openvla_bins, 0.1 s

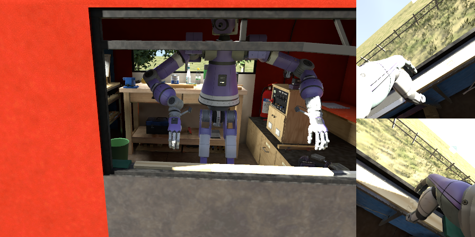R -7 133 1197, -1 96 27, -6 27 -96, 68, tips 15 5 124, 21 88 125, 4 89 125, -13 89 121. L 700 133 1181, -2 96 28, 6 -28 96, 68, tips 15 -5 125, 21 -88 125, 4 -88 125, -13 -89 122. Base. Camera 1293, 1 -96 -28

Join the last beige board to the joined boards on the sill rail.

128 128 128 128 128 128 181 128 128 128 128 128 128 128 128 128 128 128 128 128 128 128 128 128 128 181 128 128 128 128 128 128 128 128 128 128 128 128 128 128 128
